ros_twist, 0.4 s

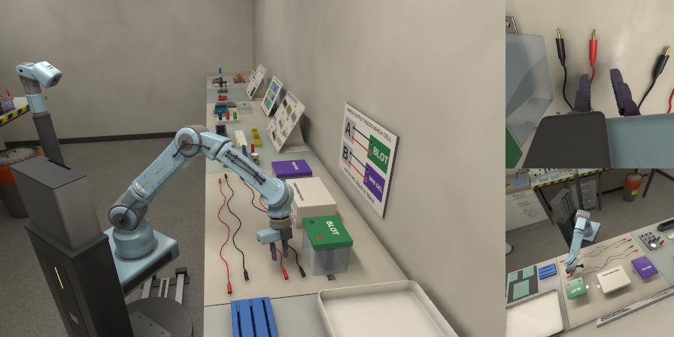R 183 -602 61, -19 -25 -95, -84 54 3, 28. Base. Camera -526 -983 749, 74 51 -44, 56 -83 -2

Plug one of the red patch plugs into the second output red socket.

twist: {linear: {x: 0.020, y: -0.044, z: -0.039}, angular: {x: -0.08, y: 0.01, z: -0.53}}
gripper: {position: 0.028}
cmd_vel: {linear: {x: 0.000, y: 0.000}, angular: {z: 0.000}}
